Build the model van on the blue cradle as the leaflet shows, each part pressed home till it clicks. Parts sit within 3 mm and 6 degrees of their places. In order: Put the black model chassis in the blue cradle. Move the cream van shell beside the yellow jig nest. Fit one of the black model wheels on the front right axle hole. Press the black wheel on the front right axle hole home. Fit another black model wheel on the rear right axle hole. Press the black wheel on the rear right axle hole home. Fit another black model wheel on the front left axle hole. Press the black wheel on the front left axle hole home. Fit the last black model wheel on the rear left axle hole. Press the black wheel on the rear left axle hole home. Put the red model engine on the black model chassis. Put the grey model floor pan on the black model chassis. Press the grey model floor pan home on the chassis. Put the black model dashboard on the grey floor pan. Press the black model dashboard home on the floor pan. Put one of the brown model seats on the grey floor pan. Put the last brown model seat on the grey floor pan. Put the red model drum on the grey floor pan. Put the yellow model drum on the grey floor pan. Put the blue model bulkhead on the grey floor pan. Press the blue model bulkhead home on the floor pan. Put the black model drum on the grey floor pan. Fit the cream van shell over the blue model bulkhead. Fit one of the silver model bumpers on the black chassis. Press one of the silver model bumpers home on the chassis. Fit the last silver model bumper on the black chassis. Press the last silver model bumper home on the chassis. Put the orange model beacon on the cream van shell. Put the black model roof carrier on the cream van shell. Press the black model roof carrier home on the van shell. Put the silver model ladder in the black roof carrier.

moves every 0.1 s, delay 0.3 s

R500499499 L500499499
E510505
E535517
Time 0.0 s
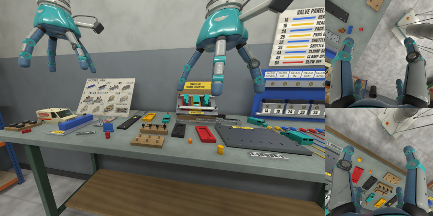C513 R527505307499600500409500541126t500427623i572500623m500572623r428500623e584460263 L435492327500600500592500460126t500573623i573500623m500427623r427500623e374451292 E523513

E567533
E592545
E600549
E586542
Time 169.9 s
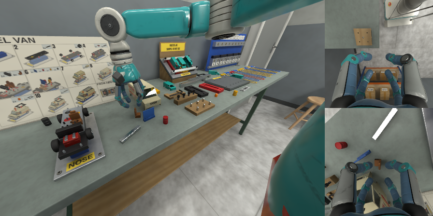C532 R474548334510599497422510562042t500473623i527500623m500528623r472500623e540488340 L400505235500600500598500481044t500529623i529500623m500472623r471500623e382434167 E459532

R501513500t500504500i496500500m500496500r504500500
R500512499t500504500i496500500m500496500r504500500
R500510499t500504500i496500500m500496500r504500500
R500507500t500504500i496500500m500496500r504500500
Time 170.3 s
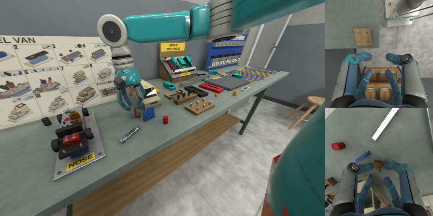C532 R474553334510599497423510562034t500477623i523500623m500524623r476500623e540490339 L400505235500600500598500481044t500529623i529500623m500472623r471500623e382434167 E459532

R500504500t500504500i495500500m500496500r504500500
Rt500504500i495500500m500496500r504500500
Rt500504500i495500500m500496500r504500500
Rt500504500i495500500m500496500r504500500
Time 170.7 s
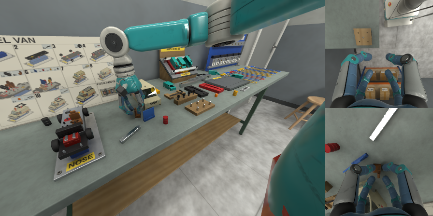C532 R474558334510599497423510562024t500482623i519500623m500520623r480500623e540493338 L400505235500600500598500481044t500529623i529500623m500472623r471500623e382434167 E459532

Rt500504500i495500500m500495500r504500500
Rt500504500i495500500m500495500r504500500
Rt500499500i499500500m500495500r505500500
R501497499t500499500m500495500r505500500
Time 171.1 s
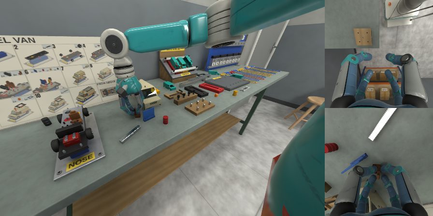C532 R474558334510599497422510562015t500487623i513500623m500515623r485500623e540493338 L400505235500600500598500481044t500529623i529500623m500472623r471500623e382434167 E459532

R500486498500501500500t500502499i497500498m500499499r501500499
R497474496500504500500t500515492i479500487m500482488r518500489
R489468490501510501500t500526482i465500471m500467471r533500472
R480468483500517501500t500530474i460500458m500461458r539500459e482486498
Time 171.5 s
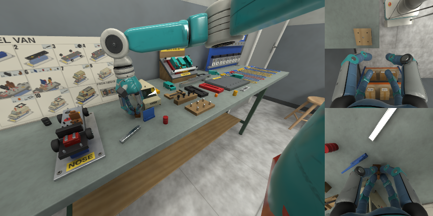C532 R474557333510599497423510563011t500487623i513500624m500512624r488500624e540492339 L400505235500600500598500481044t500529623i529500623m500472623r471500623e382434167 E459532

R472469477500525501500t500529475i460500459m500461460r538500461
R467473473500530500500t500528476
R465477471500532500500
R464479470500533501500
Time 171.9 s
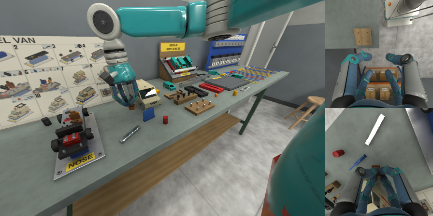C532 R468544329508600496436509577005t500491621i509500622m500510622r490500622e533486338 L400505235500600500598500481044t500529623i529500623m500472623r471500623e382434167 E459532

R464480469499533501500
R464482469499531500500
R465486471499526499500
R468492473499521500500
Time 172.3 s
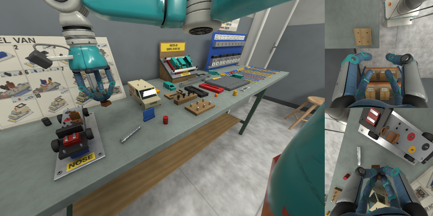C532 R452535316505600492479509597005t500492621i509500622m500509622r490500622e518484332 L401505235500600500598500481044t500529623i529500623m500472623r471500623e382434167 E459532

R478505481500513500500
R489517490500506500500
R496521496
R499518499
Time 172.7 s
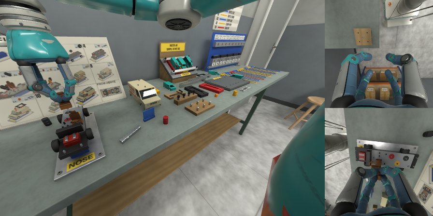C532 R437531304503599489515511598005t500492621i509500622m500509622r490500622e506483323 L401505235500600500598500481044t500529623i529500623m500472623r471500623e382434167 E459532

R501510500
hold
R501499499
Re500497501
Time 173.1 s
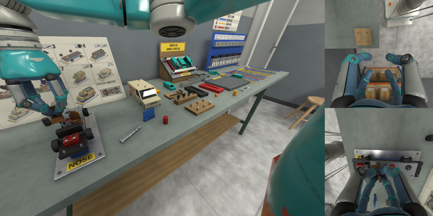C532 R435539303503599489518511598005t500492621i509500622m500509622r490500622e505487321 L401505235500600500598500481044t500529623i529500623m500472623r471500623e382434167 E459532

hold
Rt500527477i461501459r538501461
R500498500501500500500i461501459r538501461
R501499500502501501500i461501459m499462460r538501461
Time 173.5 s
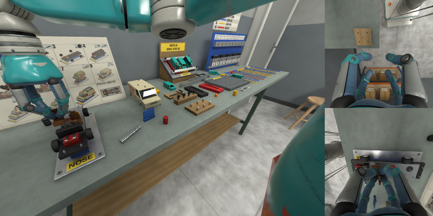C532 R435539303503599489518510598005t500492621i509500622m500509622r490500622e505486321 L401505235500600500598500481044t500529623i529500623m500472623r471500623e382434167 E459532

R501499499504501502500i461501459m499462460r538501461
R501500500505501502500i461501459m499462460r538502461
R501499500504501502500i461502459m499462460r538502461
R501499500504501502500i461502459m499462460r538502461
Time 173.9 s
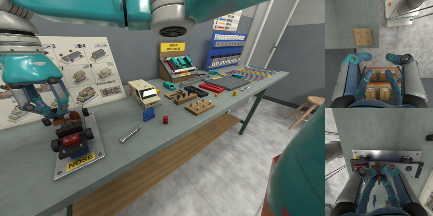C532 R435540303502600491519509598005t500491621i509500622m500509622r490500622e505486322 L400505235500600500598500481044t500529623i529500623m500472623r471500623e382434167 E459532

R502499500505501502500i461502458m499462460r538502461
R502499500505500502500i461502458m499462460r538502461
R501500500504500502500i461502458m499462460r538502461
R501501499i461502458m499462460r538502461
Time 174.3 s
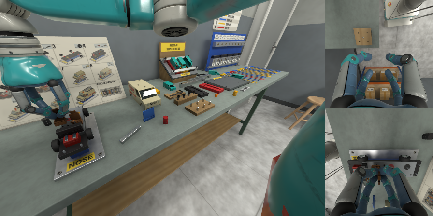C532 R435540303499600498520503598005t500491621i509500622m500509622r490500622e506486322 L400505235500600500598500481044t500529623i529500623m500472623r471500623e382434167 E459532

R501503499501501500500i461502458r538502461
Ri461502458m499462459r538502461
Ri461502458m499461459r538502461
Ri461502458m499461459r538502461
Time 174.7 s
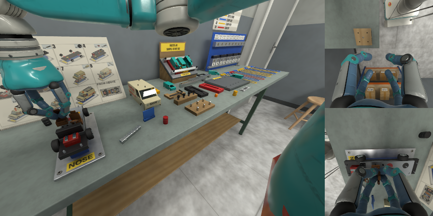C532 R436541303497600502520498598005t500491621i509500622m500509622r490500622e507486323 L400505235500600500598500481044t500529623i529500623m500472623r471500623e382434167 E459532

Ri461502458m499461459r538502461
Ri461502458m499461459r538502461
Ri461502458m499461459r538502461
Ri461502458m499461459r538502461
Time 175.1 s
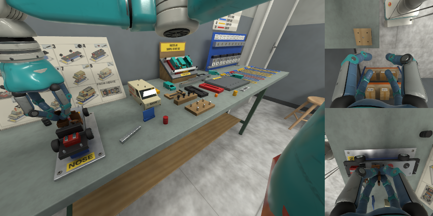C532 R436541303497600503521498598005t500491621i509500622m500509622r490500622e507487323 L400505235500600500598500481044t500529623i529500623m500472623r471500623e382434167 E459532

R501499499i461502458m499461459r538502461
R501500499i461502458m499461459r538502461
R500501499i461502458m499461459r538502461
R500502499i461502458m499461459r538502461
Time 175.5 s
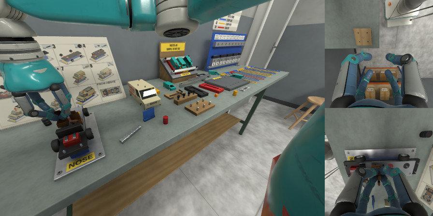C532 R436541303497600503521498598005t500491621i509500622m500509622r490500622e507487323 L400505235500600500598500481044t500529623i529500623m500472623r471500623e382434167 E459532

R501502499i461502458m499461459r538502461
R501502500t499527478i461502458m499461459r538502461
R501502500i461502458m499461459r538503461
R500502499i461502458m499461459r538503461
